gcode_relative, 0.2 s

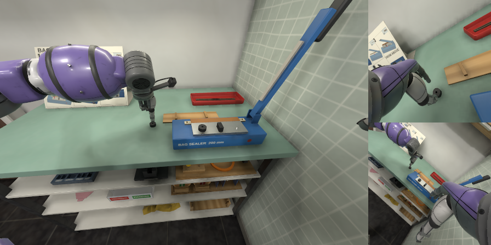R 338 -152 261, 0 -1 -100, 80 60 -1, 96, tips 15 -12 123, 21 106 124, 4 106 125, -13 107 122. L 549 308 58, -1 0 -100, -74 -68 0, 23, tips 15 -20 124, 15 -73 126, 6 -43 74, -10 -40 66. Base. Head 22 37. Camera 215 32 335, 74 30 -61, 37 -93 0

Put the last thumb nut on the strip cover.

T2 G91 G1 X-0.4 Y-0.1 Z-8.3 A-0.2 B-0.2 C-0.1 S22.8
